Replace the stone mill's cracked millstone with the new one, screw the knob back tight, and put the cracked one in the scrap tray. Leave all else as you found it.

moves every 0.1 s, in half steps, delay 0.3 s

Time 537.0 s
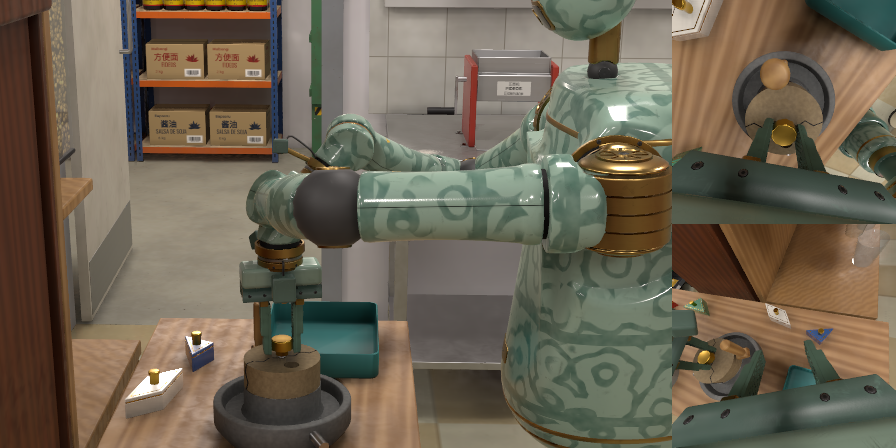C517 R471630657437572471458500591055e561618712 L481652611501600500596499529030e500582543

L500498500497380503500
L500498500499380501500
L500498500499380501500
L501498501499378501500
L501498501499380501500e504528501
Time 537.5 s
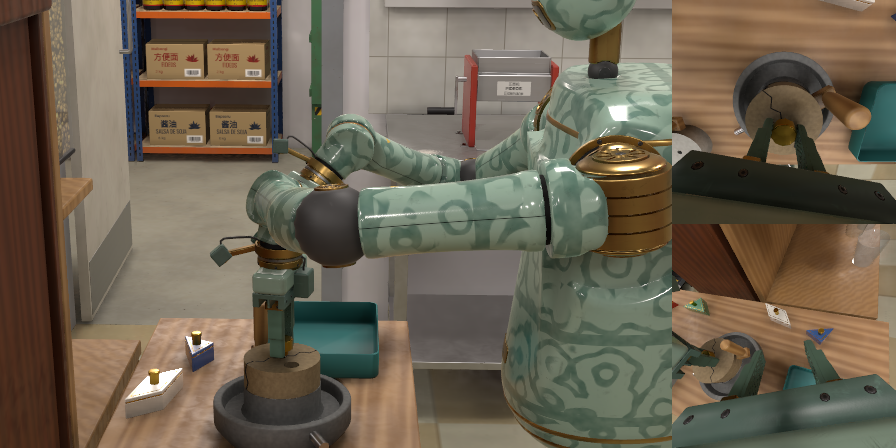C517 R472630657437572471458500591055e561618712 L481652611500600500514500599030e501586542

L501498501499380501500
L501498501500378500500
L501498501500378500500
L501498501500380500500
L501498501501380501500
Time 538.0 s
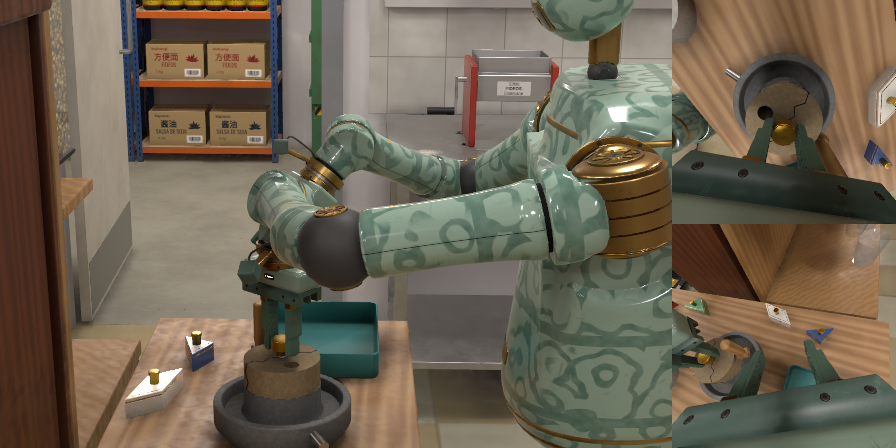C517 R472630657437572471458500591055e561618712 L481652611500600500411500546030e502594541

L501498501500390503500
L501498501499400501500e511530508
L500498503500424500500e516538510
L501498501501460501500
hold
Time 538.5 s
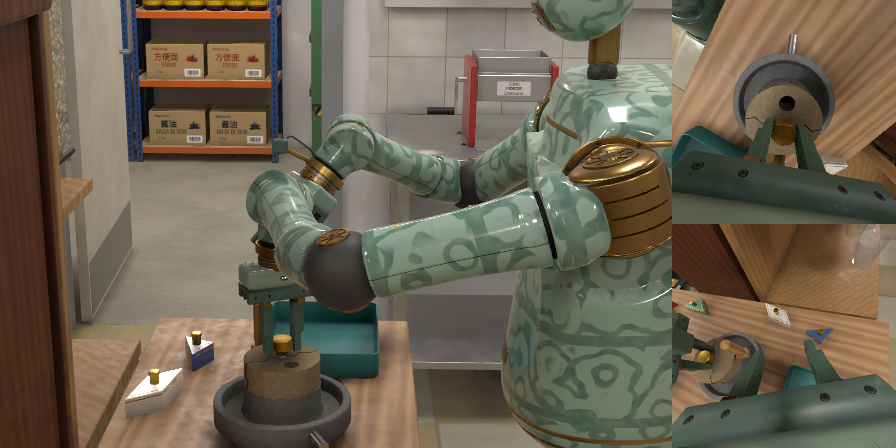C517 R471630657437572471458500591055e561618712 L481652611500600500417500445030e504602542

hold
L501498501500550500516
L501498501500600500500
L500498500500620500500
L500500500500620500500e487460496
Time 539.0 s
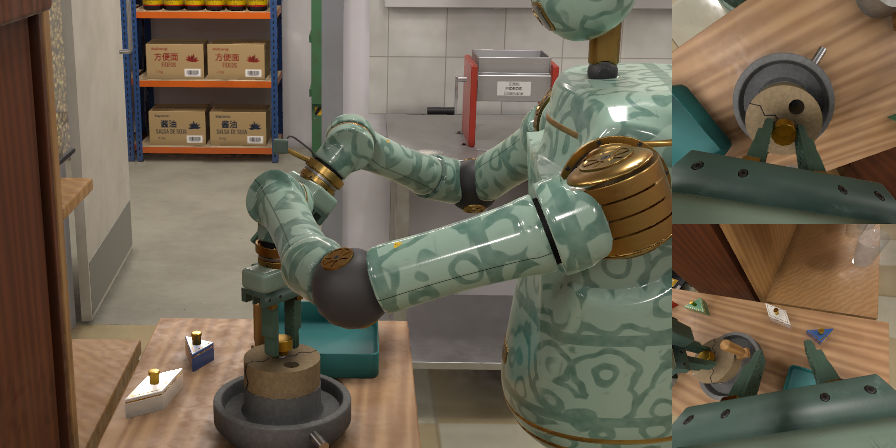C517 R471630657437572471458500591055e561618712 L481652611500600500434500425030e506605543

L500500500501622499500
L501498499500622497500
L501498499499620499500
L500498500500620500500
L500498500501620499500
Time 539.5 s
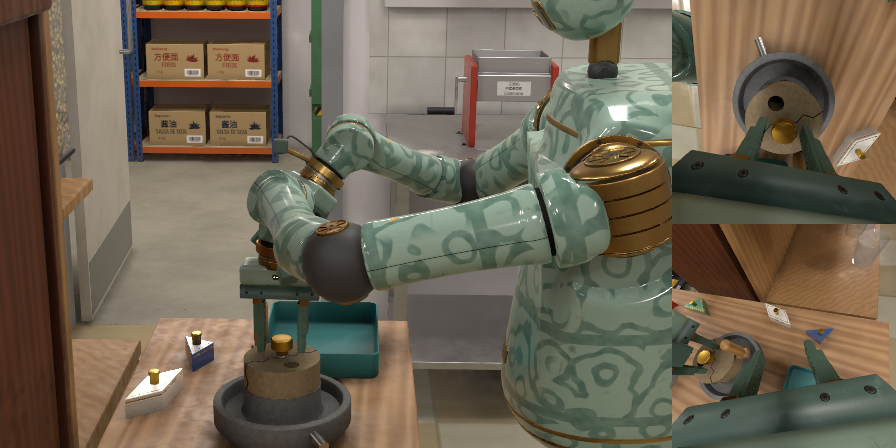C517 R472630657437572471458500591055e561618712 L481652611500600500404500529046e502594542

L501498499501620499500
L501498499500620500500
L501500499500620500500e497484503
L501500501500622497500
L500498500501620499500
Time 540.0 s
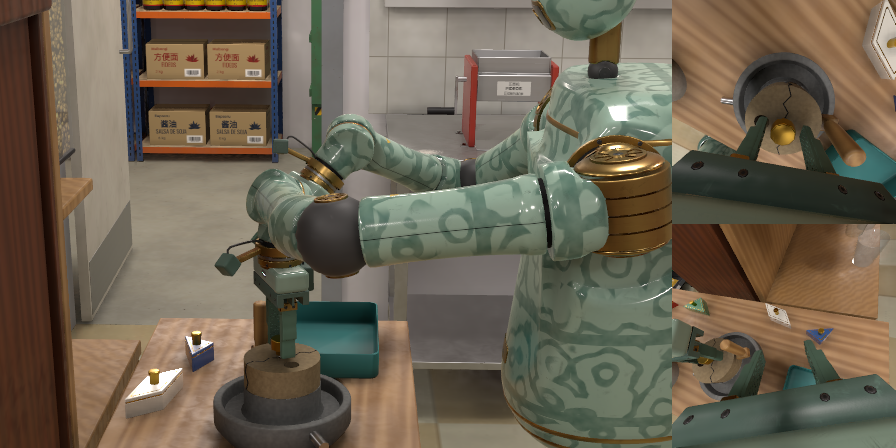C517 R472630657437572471458500591055e561618712 L481652611500600500474500597046e501588542

L500498500501622499500
L501500499500622500500
L501498499500622500500
L500498500500620500500
L500500500501620499500
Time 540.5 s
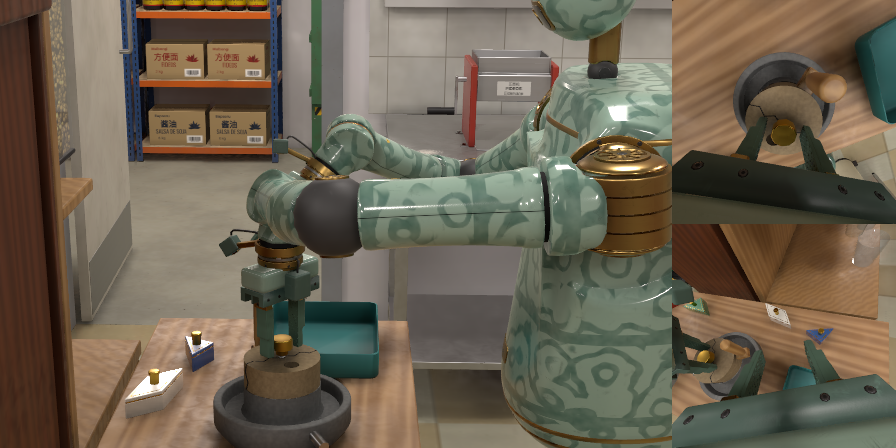C517 R472630657437572471458500591055e561618712 L481652611500600500583500556046e500582543

L500498500501606499475
L501498499500522500500e499504501
L500498500499432501500
L500498500500388500500
L500498500501378501500
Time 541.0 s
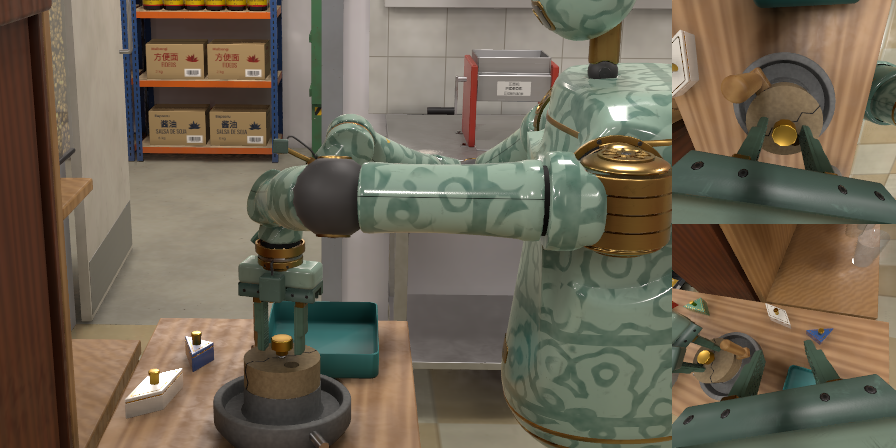C517 R472630657437572471458500591055e561618712 L481652611500600500592500462031e500578544

L500498500500378503500
L500498500499380501500
L500498500499380501500
L500498500500378503500
L500498500497378503500
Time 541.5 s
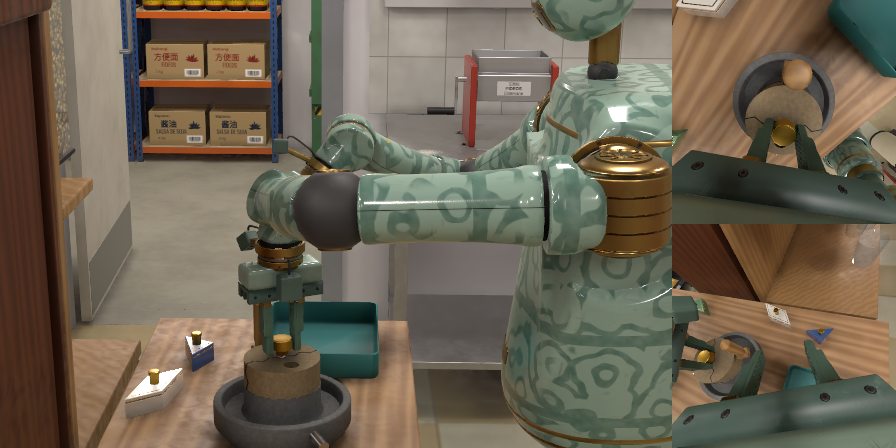C517 R472630657437572471458500591055e561618712 L481652611501600500586499551030e500582543

L501498501499380501500e503526500
L501498501499380501500
L501498501499378501500
L501498501499378501500
L501498501499378501500
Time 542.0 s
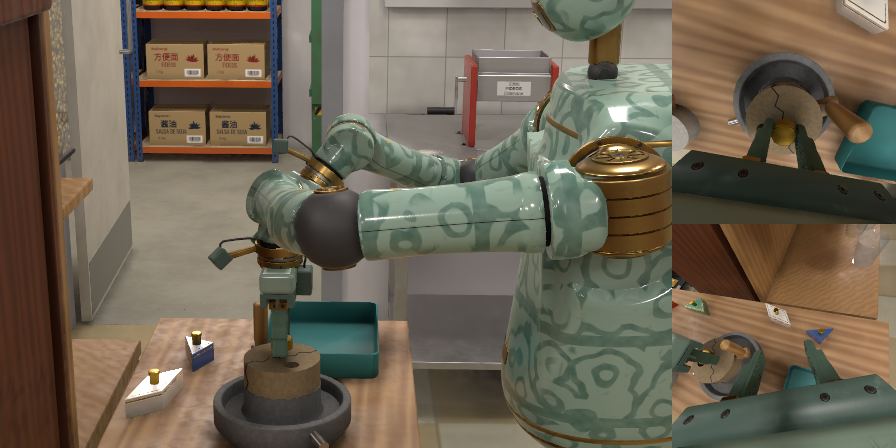C517 R472630657437572471458500591055e561618712 L481652611500600500492500600030e501588542

L501496501500380500500
L501496501500380500500
L500494503500380500500
L500494503501380501500e510530504
L500494503501388501500
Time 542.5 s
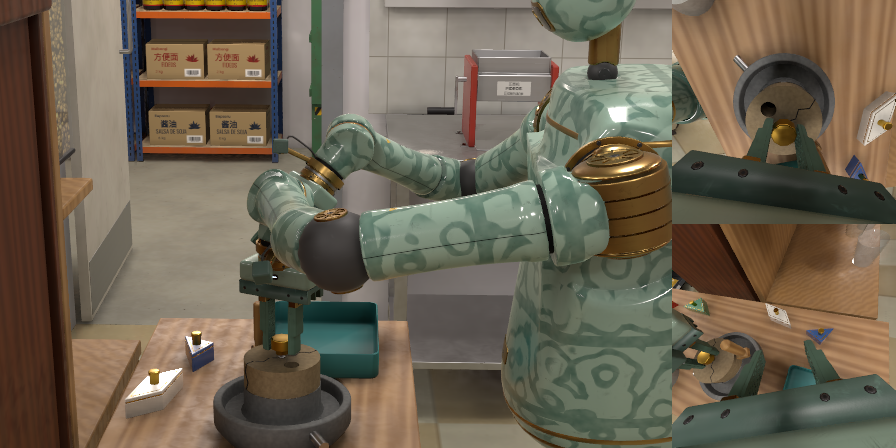C517 R472630657437572471458500591055e561618712 L481652611500600500407500536030e502594541

L500492503500398503500
L500492503500424503500e511532508
L500492503501462501500e510526507
hold
hold
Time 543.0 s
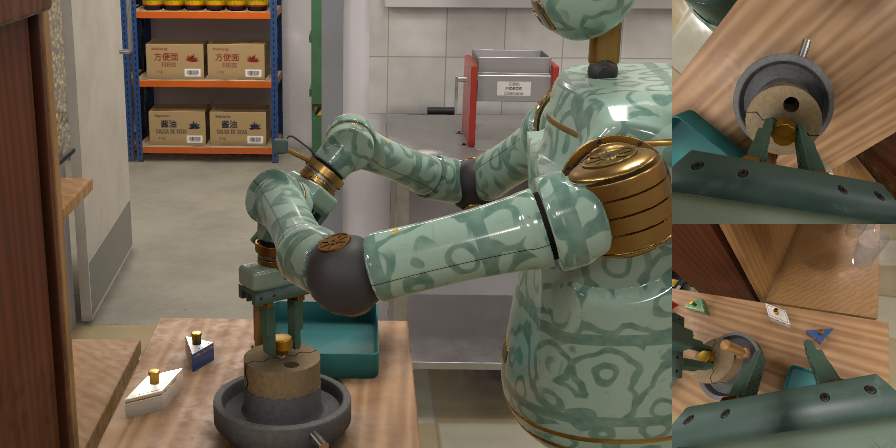C517 R471630657437572471458500591055e561618712 L481652610501600499428500431030e505603543

hold
L500498500500500500500
hold
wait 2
L501496501501552501516
L500494503500604500500
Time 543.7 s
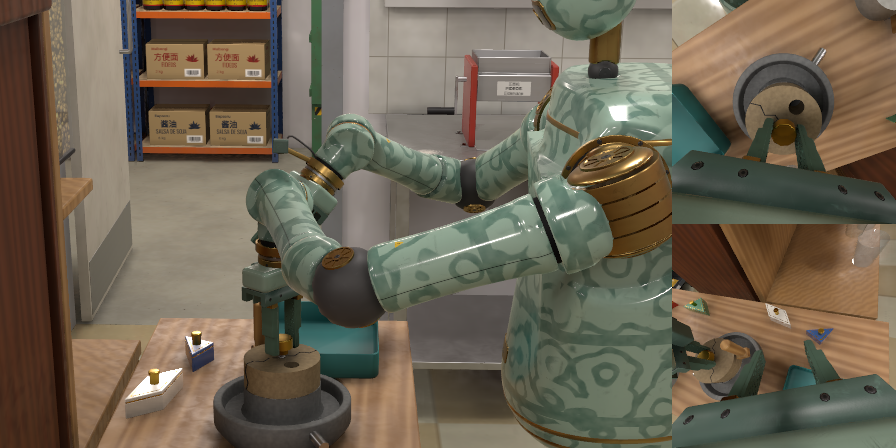C517 R472630657437572471458500591055e561618712 L481652610500600500435500424030e506605543

L500496503501624499500e484456493
L500500500501620499500
L500500497500620500500
L501500499500620500500
L503500500500620497500
